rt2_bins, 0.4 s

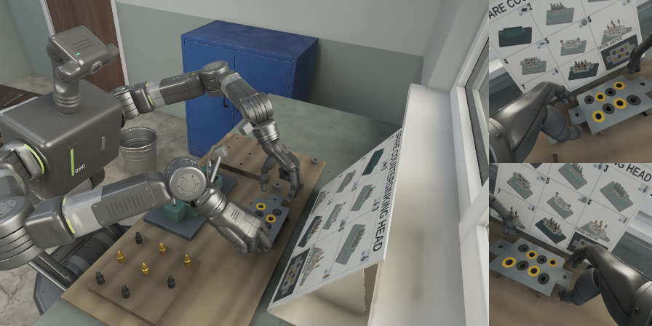R 701 -95 60, 1 28 -96, 100 0 0, 54, tips 15 12 124, 24 81 126, 6 82 125, -10 40 66, -21 39 59. L 705 87 59, 0 -28 -96, -100 1 0, 55, tips 15 -12 124, 23 -82 126, 6 -82 125, -10 -41 66, -21 -39 59. Base. Camera 875 -550 633, -31 74 -60, 91 42 5

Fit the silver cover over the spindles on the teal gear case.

0 130 128 114 128 128 128 110 128 128 128 128 128 128 128 128 128 128 128 128 128 128 128 128 128 114 128 128 128 109 128 128 128 128 128 128 128 128 128 128 128 128 128 128 128 128 128 128
